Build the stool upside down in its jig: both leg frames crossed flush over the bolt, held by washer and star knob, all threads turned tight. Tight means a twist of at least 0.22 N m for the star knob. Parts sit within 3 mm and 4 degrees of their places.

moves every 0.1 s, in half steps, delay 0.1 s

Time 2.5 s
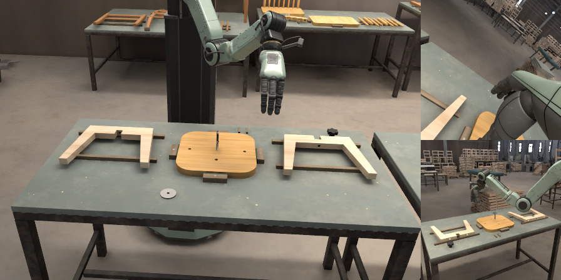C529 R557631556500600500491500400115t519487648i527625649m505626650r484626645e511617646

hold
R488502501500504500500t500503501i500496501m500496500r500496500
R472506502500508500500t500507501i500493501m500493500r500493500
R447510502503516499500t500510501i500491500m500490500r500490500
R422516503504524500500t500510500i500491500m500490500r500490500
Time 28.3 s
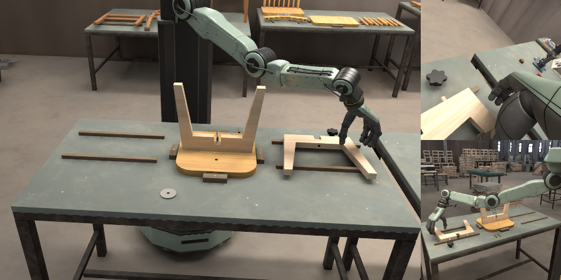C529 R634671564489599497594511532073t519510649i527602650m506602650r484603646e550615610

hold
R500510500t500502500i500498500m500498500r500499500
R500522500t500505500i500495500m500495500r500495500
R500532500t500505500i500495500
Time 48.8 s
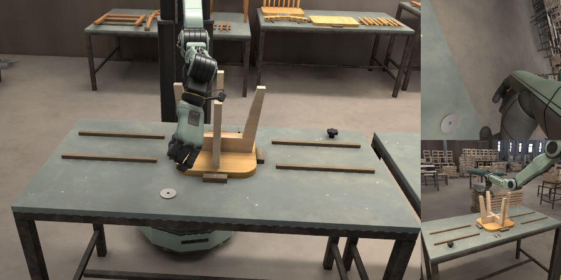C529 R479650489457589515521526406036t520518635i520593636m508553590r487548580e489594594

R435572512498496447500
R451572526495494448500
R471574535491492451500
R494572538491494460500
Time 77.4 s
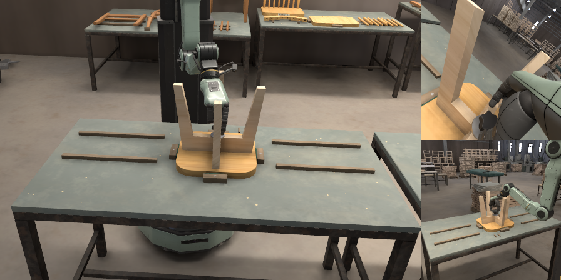C529 R514656557507600496518495402032t517519649i520588650m508552589r487549580e482632666

R511500522514500494500
Rt500501500
Rt499499500
hold
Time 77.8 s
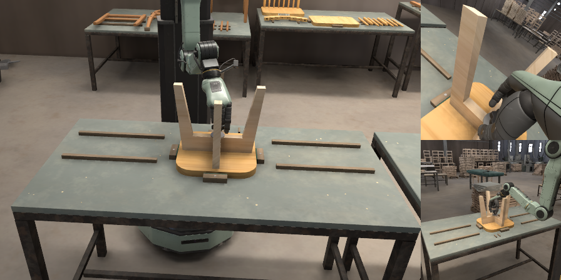C529 R516656561512599504518502402026t520525649i520588650m508552589r487549580e482632665

R497500501501500503500
R477500506506500514500
R458500508507498526500
R451500495497498532500
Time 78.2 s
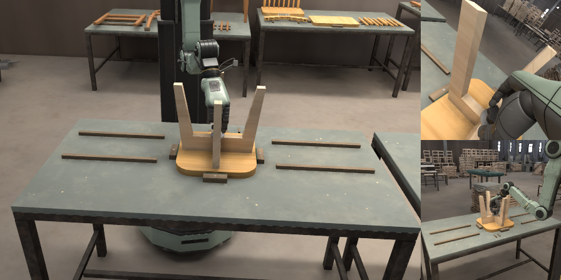C529 R513656562505600507518506402028t520524649i520591651m508552589r487549580e483632664

R454502481485500528500
R481500472479500510500i500494499
R513500471479500492500
R539502484489500477500i499500500
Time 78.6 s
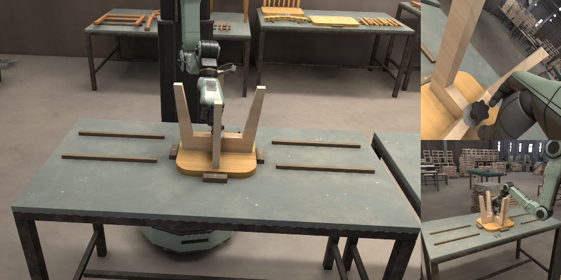C529 R506656557492600496518497402026t520524649i520587650m508552589r487549580e483632665

R553502502503500468500i500501500
R544500520514500473500i500501500
R523502530520498488500t507509499
R488502528519498507500t503504499
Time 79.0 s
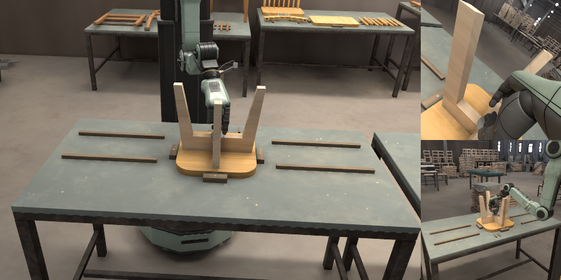C529 R515656559510600500517499402028t519523649i520588650m508552589r487549580e482632666

R460498518511500526500t500501500
R450498497498500530500t499499500
R455502479486500527500
R481500472480500512500i500494499
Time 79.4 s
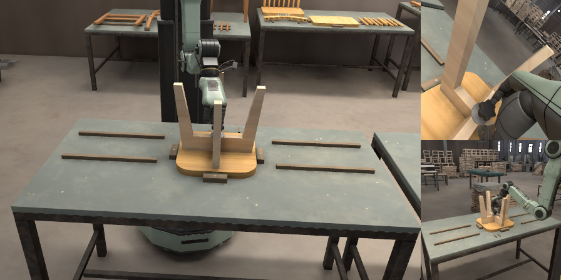C529 R507656560493600504517505402028t520525648i520591650m508552589r487549580e483632664

R515500472479498492500i500498500
R539500484489498477500
R551500501501500467500
R544502520514500473500
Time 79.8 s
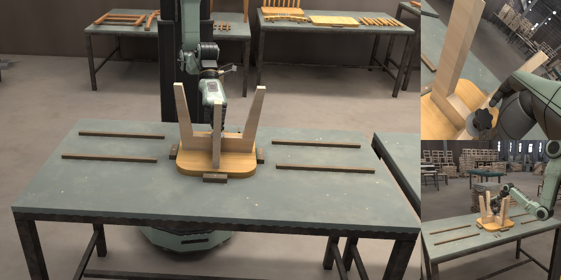C529 R511656556502600494518494402034t515517648i520588650m508552589r487549580e482632666

R523502530520500488500t506509500
R488500528519500507500t502504500
R460498518512500524500t500501500
R450498497498498530500t499499500
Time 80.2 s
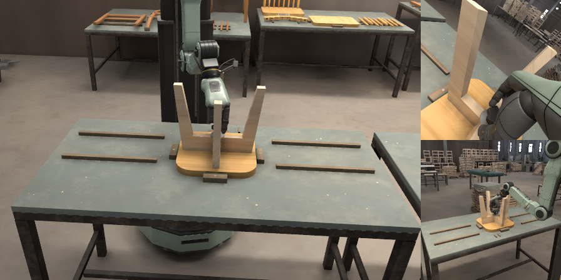C529 R514657562507600505517504402026t520525648i520588650m508552589r487549580e483632665

R455502479485498528500
R481502470480500512500i500494499
R513500471479500492500i500498500
R539500486489500477500i499500500
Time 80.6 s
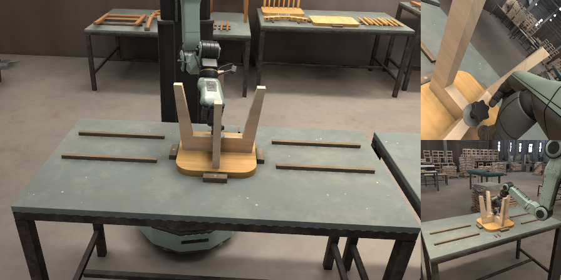C529 R506656557491600496518498402027t520524648i520588650m508552589r487549580e483632665

R552500504501500467500i500501500
R544500520514498473500t505506500
R523502530522498489500t506509500
R488502528519500507500t502504500
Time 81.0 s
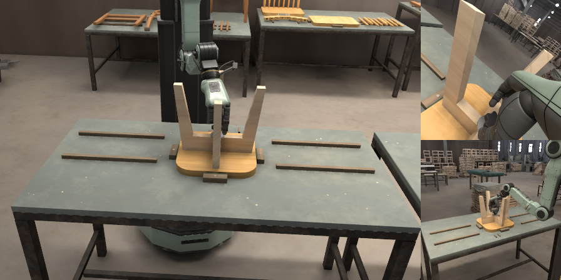C529 R515656559510600501518499402028t519523649i520588650m508552589r487549580e482632666

R460500518511500523500t500501500
R450498497498500530500t499499500
R455500479487500529500i499494500
R481500470480500512500i500493500
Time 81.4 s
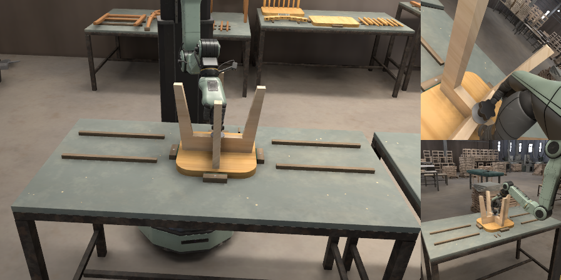C529 R507656561493600504517505402028t520525649i520591650m508552589r487549580e483632664

R513500471479498492500i500498500
R539502484489498477500
R553500502501500467500
R544500520512500472500t506505500
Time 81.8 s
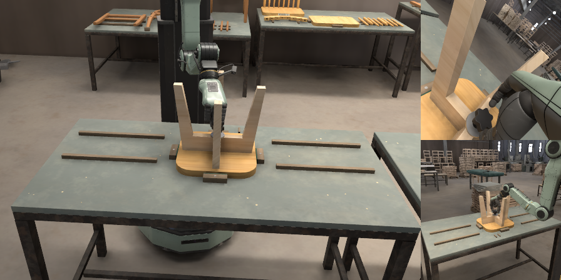C529 R509656556498600494518494402032t514519648i520588650m508552589r487549580e482632666

R523502530520500488500t507509500
R488502528521500508500
R460500518512498524500t500501500
R450498497498498530500t499499500
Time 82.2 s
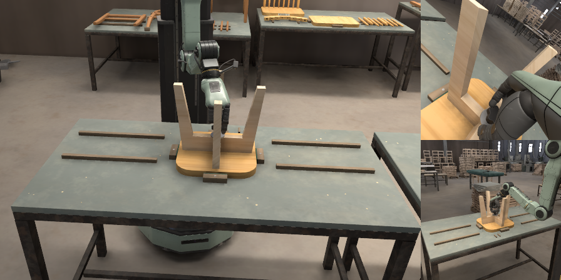C529 R514657562506600506517504402026t521525649i520588650m508552589r487549580e483632665

R454500481485500528500
R483500471481500511500i500494499
R515500470479500492500i500498500
R538502483489500477500
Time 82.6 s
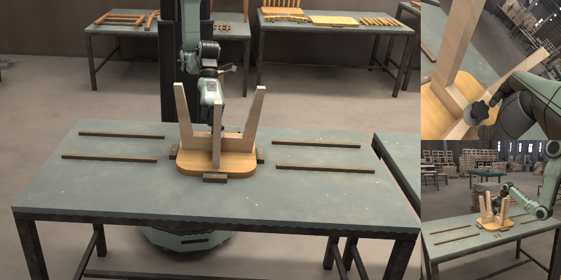C529 R506656557492600496518498402027t520524649i520588650m508552589r487549580e483632665

R550502503501498467500t500501500i500501500
R544502520514498473500t505506500
R527502530521500486500t506509500
R511500522514500494500
